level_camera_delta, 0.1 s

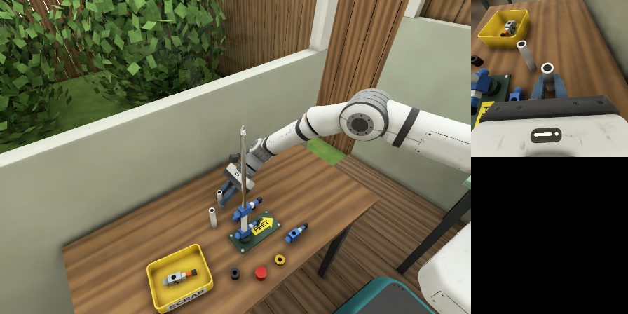R -73 705 544, -66 57 -49, -59 1 81, 18. Camera 751, -2 68 73, 100 3 0

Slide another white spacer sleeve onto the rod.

R500473499500500500483
